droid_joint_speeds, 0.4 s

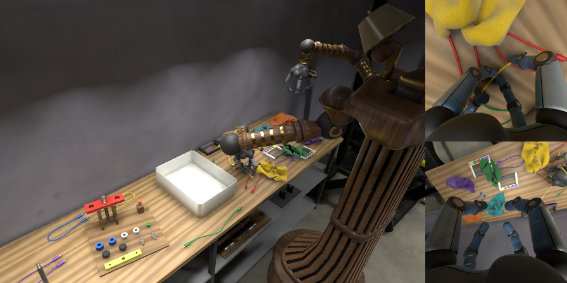R joints 42 102 -71 118 105 -103 41, 560 -131 484, 5 -6 -100, 79 61 1, 60, tips 0 -40 179, 40 0 179, 0 39 179, -39 0 179. L joints 55 73 -113 104 80 -80 60, 535 253 19, -25 -3 -97, -96 -11 26, 69, tips 0 55 179, 11 -1 179, 0 -34 132, -11 -1 179. Torso joints 399. Base. Camera -479 1331 1170, 66 -52 -54, -59 -81 5

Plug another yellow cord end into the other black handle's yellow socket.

[0.00, 0.00, 0.00, 0.00, 0.00, 0.00, 0.00, 0.69, 0.000, 0.000, 0.000, 0.000, 0.000, 0.000, 0.000, 0.000, 0.000, 0.000, 0.000, 0.000, 0.01, 0.01, 0.01, 0.00, 0.01, -0.01, -0.01, 0.64, 0.000, 0.000, 0.000, 0.000, 0.000, 0.000, 0.000, 0.000, 0.000, 0.000, 0.000, 0.000, 0.000, 0.000, 0.000, 0.000]
